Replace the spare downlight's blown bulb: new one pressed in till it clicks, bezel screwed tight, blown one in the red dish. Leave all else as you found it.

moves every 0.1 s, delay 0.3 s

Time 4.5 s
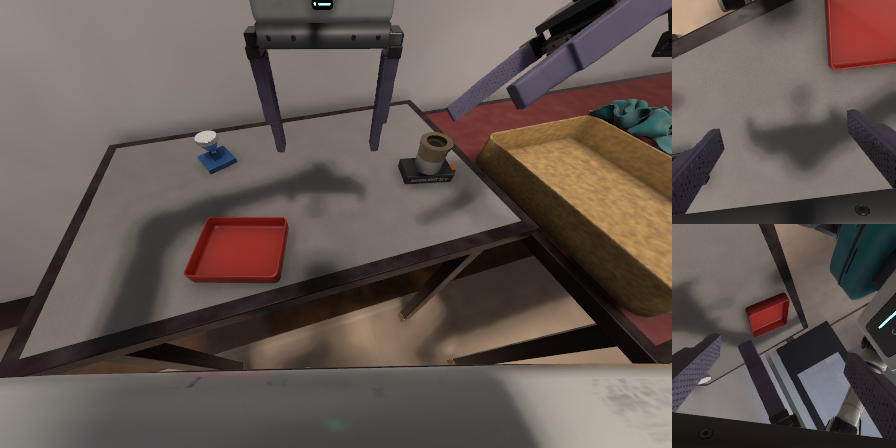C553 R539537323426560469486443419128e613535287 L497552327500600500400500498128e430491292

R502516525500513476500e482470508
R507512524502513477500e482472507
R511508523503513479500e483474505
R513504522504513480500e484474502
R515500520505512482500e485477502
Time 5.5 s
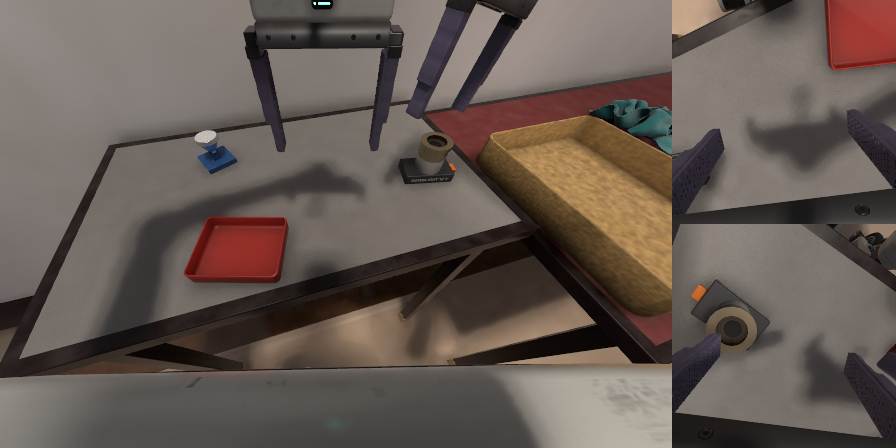C553 R544549348484598492419482444128e594507294 L497552327500600500400500498128e430491292

R507495506503504495500
R504497503502502497500
R502499501
hold
hold
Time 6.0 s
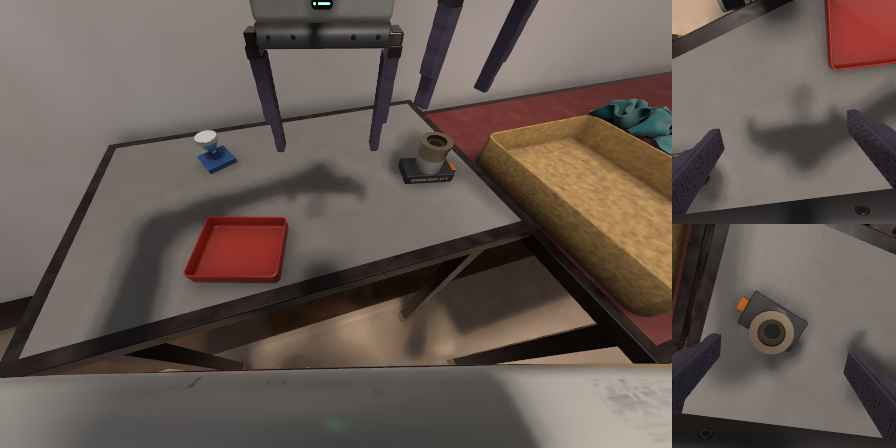C553 R550545352499600500411499454128e591502294 L497552327500600500400500498128e430491292

R500501500500504500460 L503501503500496498466
R500502500500507500460 L506503506500492495500
R500504500499510500460 L508505508500489492500
R499505500499513500500 L509505509500486490500
R499505500500515500471 L510505511499485490500
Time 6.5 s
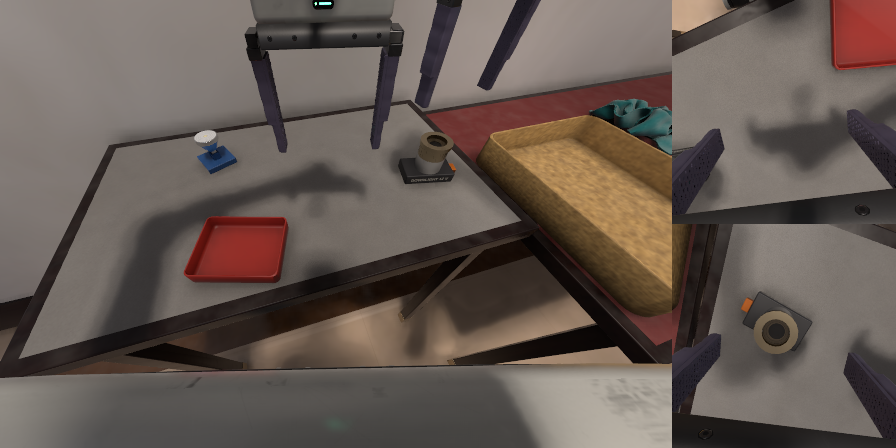C553 R550546353500600500409500459128e591502294 L498553328504600500400504492128e430491292

R500505500500515500500 L511505511498485490500
R501505500500515500500 L512506511498485489500
R500505500500515500500 L511505511498485489500
R500504500500515500500 L510505511497486490500
R500504500500515500500 L511505511497486490500
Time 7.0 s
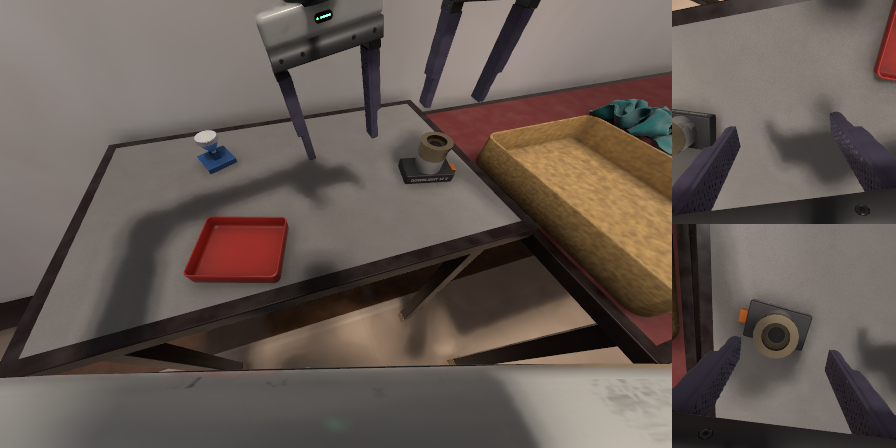C553 R550548352500600500401500485084e591503294 L504556334522598502409521465094e425496294

R500505500500514500500 L511505511496486489500e492506501
R500505500500514500500 L511504510495486489500e492507501
R500504500500515500500 L511504510495486489500
R500504500500515500500 L510505510494486489500
R500505500500515500500e502497498 L510505510494487489500
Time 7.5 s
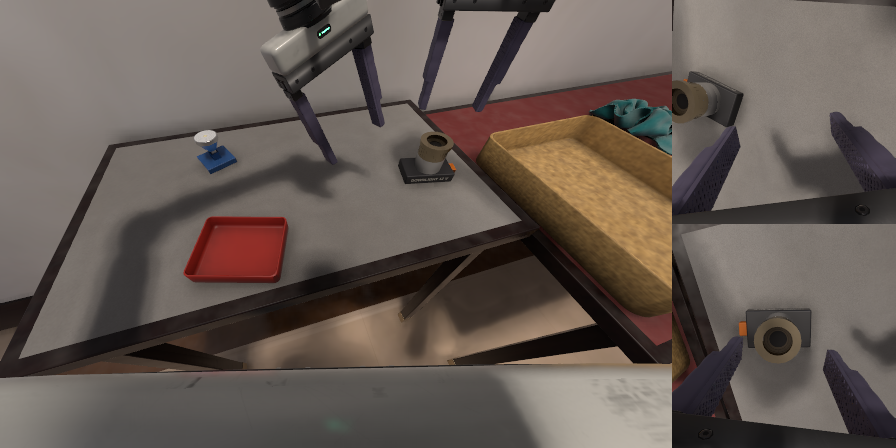C553 R550551352500600500401500513084e592503294 L510558340540591503427534440094e421500295

R500505500500515500500 L510505510493487489500
R500504500500515500500 L510506509493487489500
R500505500500515500500 L509506509492487489500
R500505500500515500500 L509506507492488489500
R500505500500514500500 L509506507491489489500
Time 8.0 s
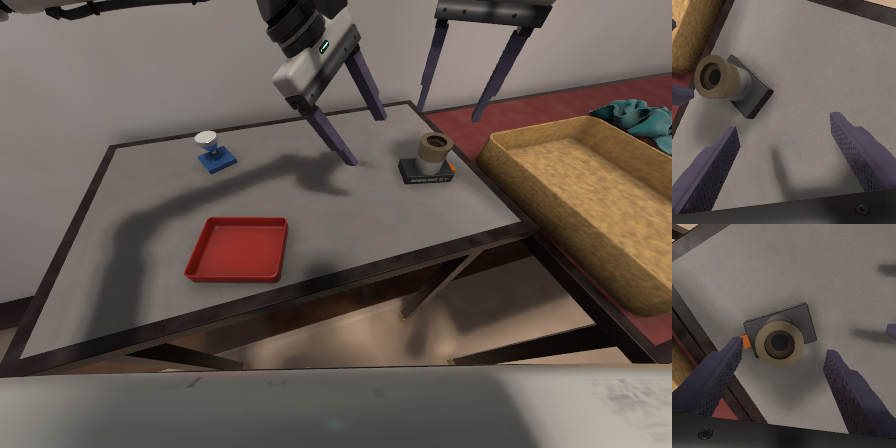C553 R550554352500600500409500541084e593503293 L515561345557582505453537420094e416507297

R500505500500514500500 L509507506491489489500
R500505500500515500500 L509508506491489489500
R500505500500515500500 L508508505490489489500
R500505500500515500500 L508508504489490489500
R500504500500515500500 L508509503489491489500
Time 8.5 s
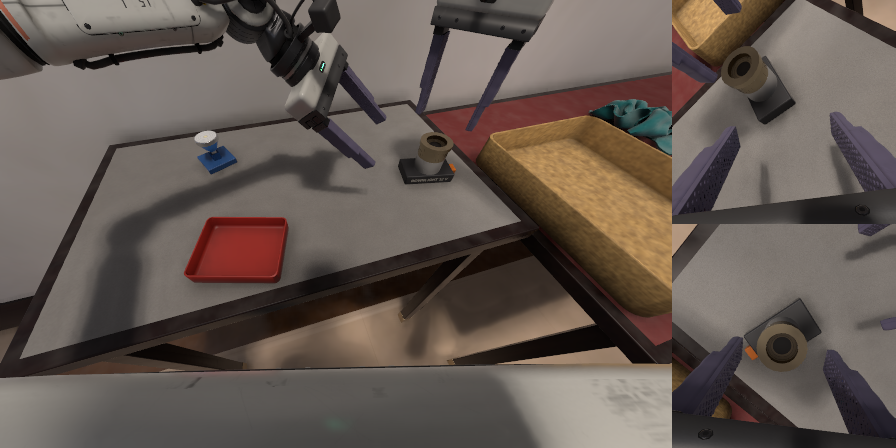C553 R550556352500600500424500565084e593503293 L520565349572569506479529407094e413515298

R500504500500514500500 L507510503489491489500
R500504500500514500500 L506510502489491489500
R500504500500513500500 L506509502489492489500
R500504500500510500500 L505507501491494491500
R500503500500506500500 L503506501494496494500
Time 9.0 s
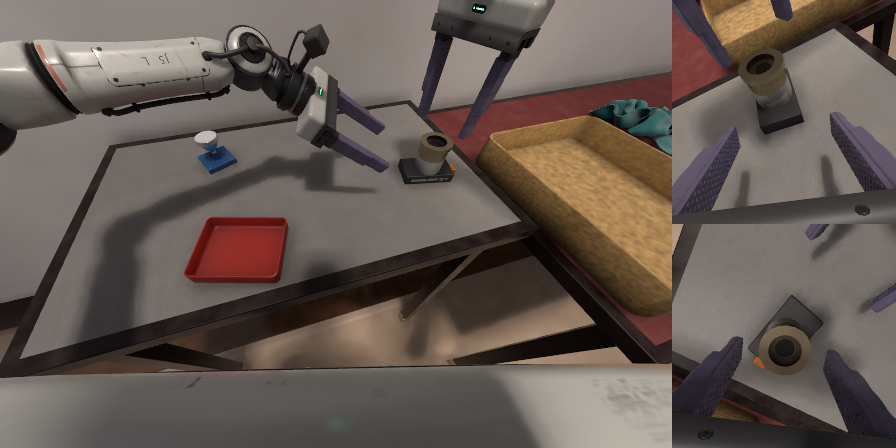C553 R550559353500600500445500584084e594504293 L524570350584554507501510401094e409526299

R500501500500503500500 L502503500
L501501500499500499500
hold
hold
R501505503 L507506502
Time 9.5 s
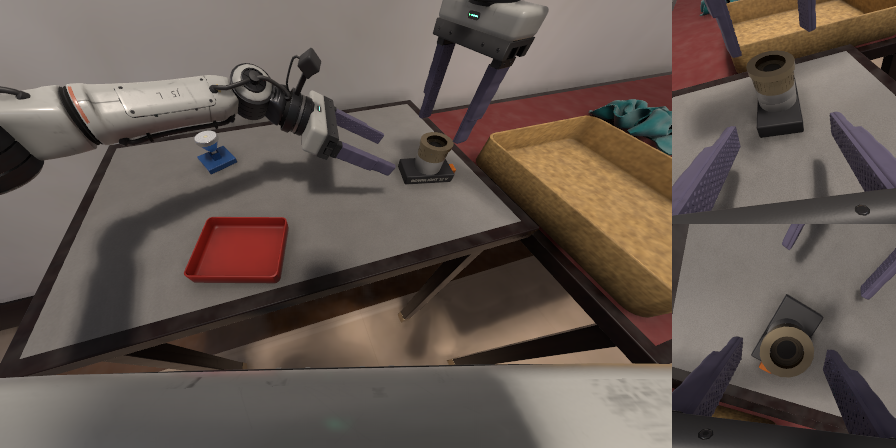C553 R550560353500600500455500589084e594504293 L526573351588547507508500400094e408533299

R503512505 L516513504
R505520506 L526520506
R505524505 L531524508500499500500
R503523503 L532523506e532510509
R501519501 L528520504e529508507
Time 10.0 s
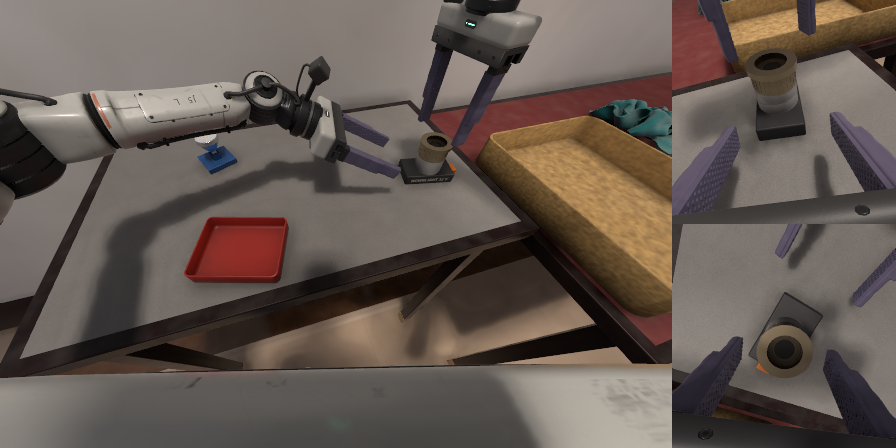C553 R551565354500600500455500589084e595506294 L532578352588547507508500400094e415536302

R500514500 L522513502e520507503
R500511500 L515509501
R500506500 L508504501
R500502500500499501500
hold
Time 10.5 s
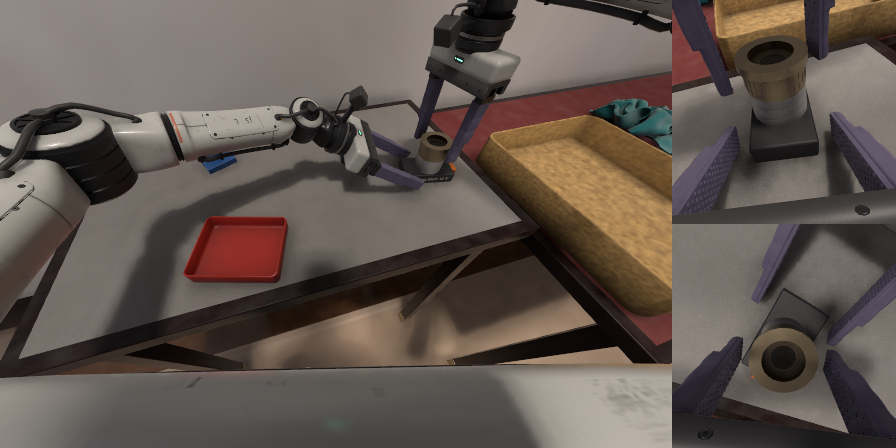C553 R552574355500600500455500589084e596510294 L546587354588547507508500400094e428541304

R500500500500500500500 L499500500500500500460
R500500500 L499500500500500500460
L500500500500500500460
hold
L500500500500500500462
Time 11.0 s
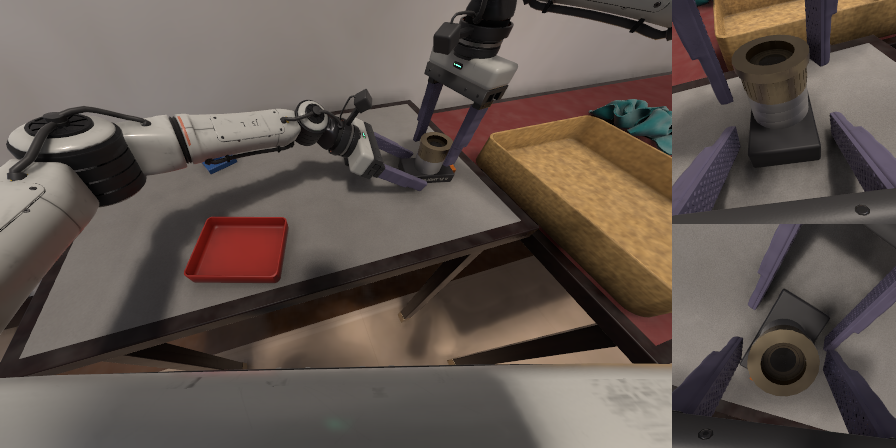C553 R552575355499600500454500589084e597511294 L546587354588547507509500400094e429541304

hold
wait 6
R500500499500500500462
hold
hold
hold
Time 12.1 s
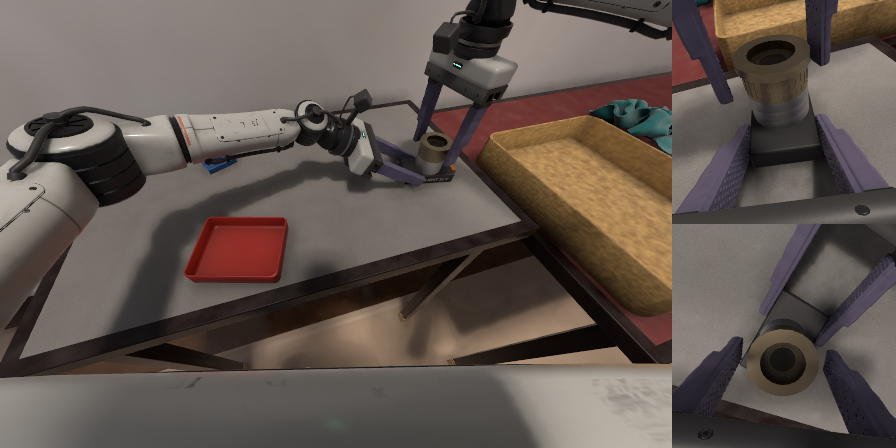C553 R552575355500600500454500589084e597511294 L547587354588547507508500400066e429542304

hold
hold
R500500500500498500500
R500500500500487500500
R500500500500474500500
R500500500500461500500e500501500
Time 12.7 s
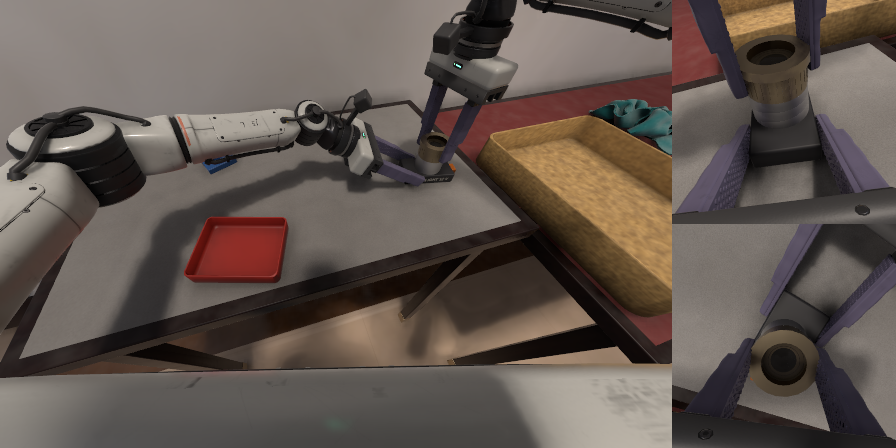C553 R552575355500600500454500589060e597511294 L547587355588547508509500400066e429541304

R500500500500452500500
R500500500500449500500
R500500500500449500500
R500500500500449500500
R500500500500449500500
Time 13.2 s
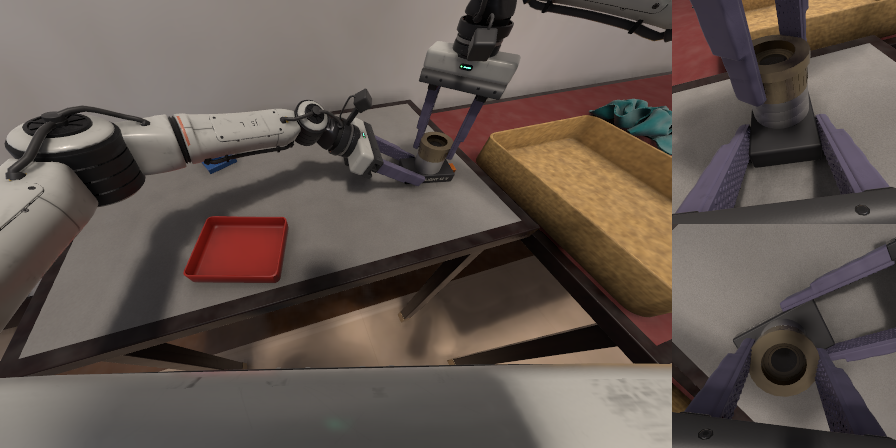C553 R552575355500600500406500535060e597512295 L546587354588546508509500400066e429541304

R500500500500449500500
R500500500500449500500e499502502
R500500500500449500500
R500500500500449500500
R499500500500449500500
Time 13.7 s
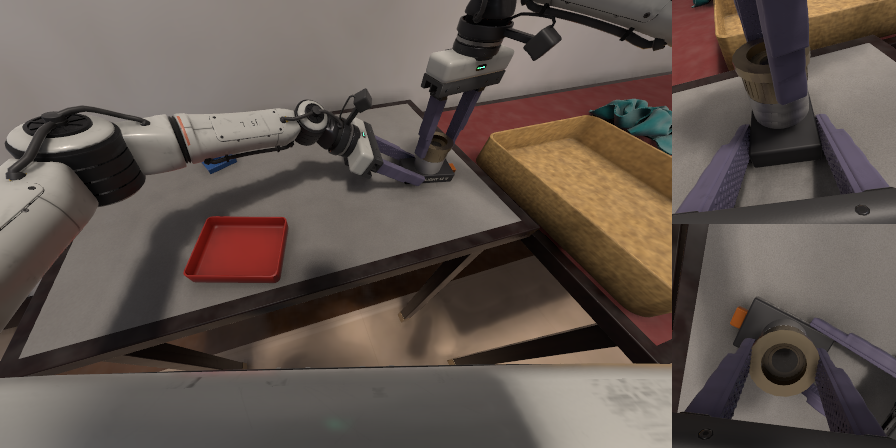C553 R552575355500600500418500442060e597514295 L546587355588547507509500400066e429541304

R499500500500449500500
R499500500500449500500
R500500500500449500500e500500500
R500500500500449500500
R500500500500449500500
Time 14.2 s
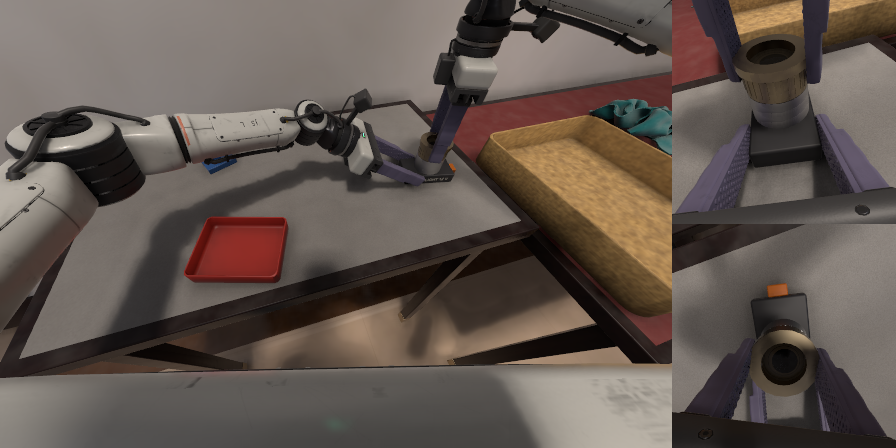C553 R552575355500600500501500400060e597517296 L546587354588547507509500400066e429541304

R500500500500449500500
R500500500500449500500
R500500500500450500500
R500500500500449500500
R500500500500449500500
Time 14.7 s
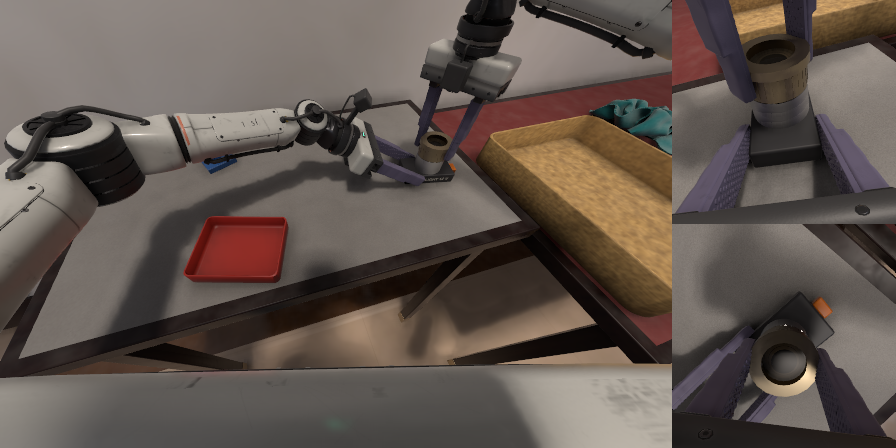C553 R552574355500600500583500444060e598518296 L546587354588547507509500400066e429541304

R500500500500451500500e500499500
R500500500500458500500
R500500500500467500514
R500500500500481500500
hold
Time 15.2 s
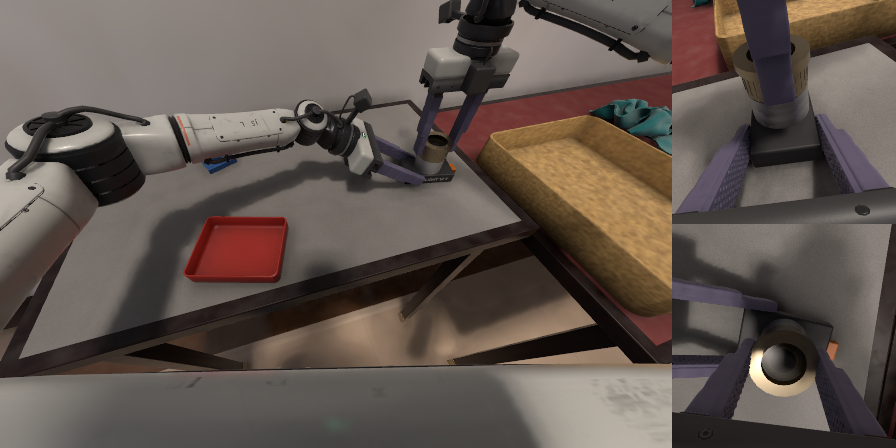C553 R552575355500600500595500531060e598519296 L547587354588547507509500400066e429541304

hold
hold
hold
R500500500500502500500
R500500500500513500500
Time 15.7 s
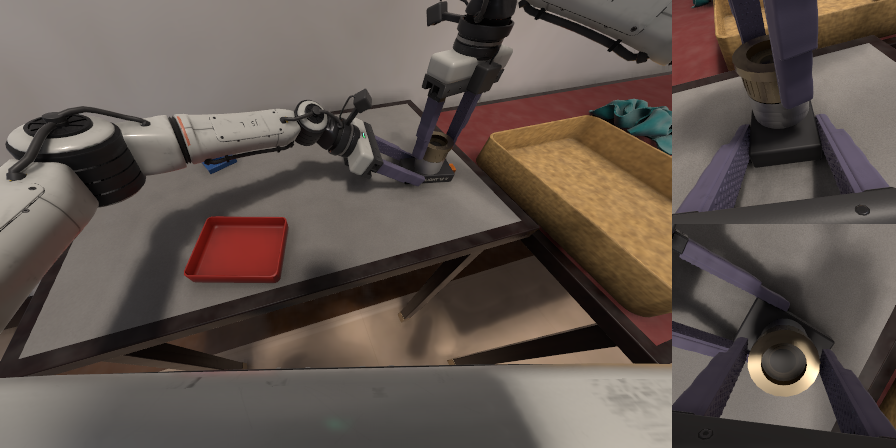C553 R552575355500600500589500546074e598519296 L547587354588546507509500400066e429542304

R500500500500526500500
R500500500500538500500
R500500500500547500500
R500500500500550500500
R500500500500551500500
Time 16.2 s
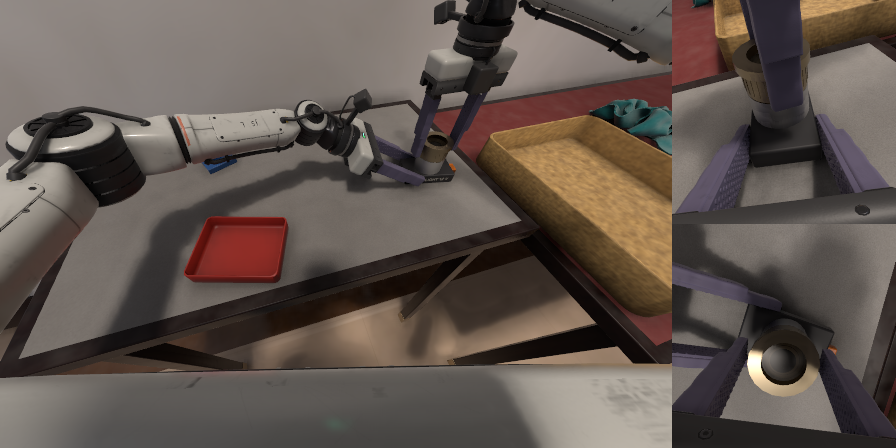C553 R552575355500600500599500512074e598519296 L547587354588546507509500400066e429541304

R500500500500551500500e499493499
R500500500500551500500
R500499500500551500500
R500500499500551500500
R500500500500551500500
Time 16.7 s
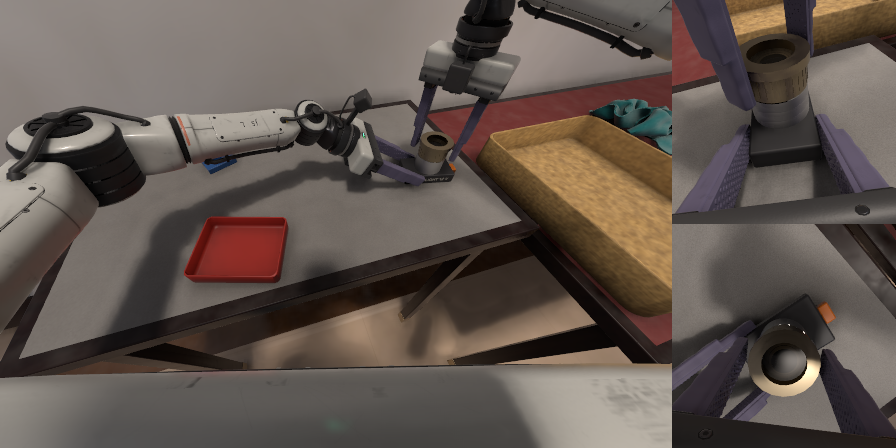C553 R552575355501600500567500425074e597517296 L547587355588546507509500400066e429542304

R500500500500551500500
R500500500501551500500
R500500500501551500500
R500500500500551500500e499495499
R500500500500551500500
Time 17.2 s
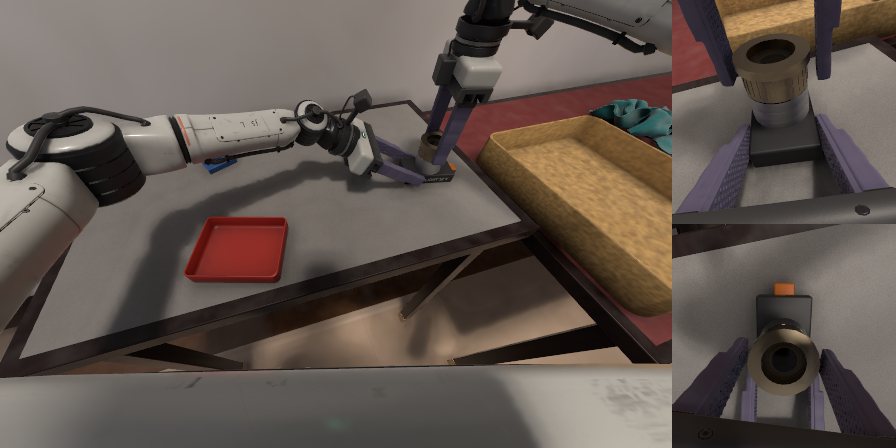C553 R552575355501600500476500403074e597516296 L547587354588546507509500400066e429542304

R500500500500551500500
R500500500500551500500
R500500500500551500500
R500500500501551500500
R500500500501551500500e500493498
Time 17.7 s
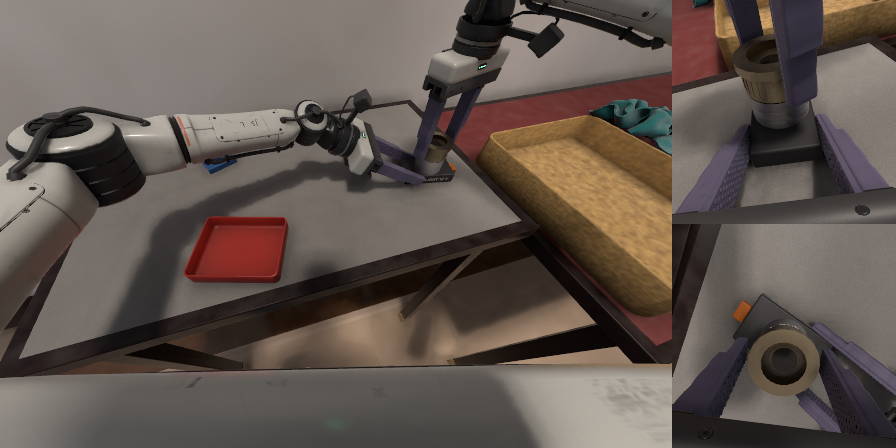C553 R552575355500600499406500465074e597514295 L546587355588546507509500400066e429542304

R500500500500551500500
R499499500500551500500
R500500500500551500500
R500500500500550500500
R500500500500550500500
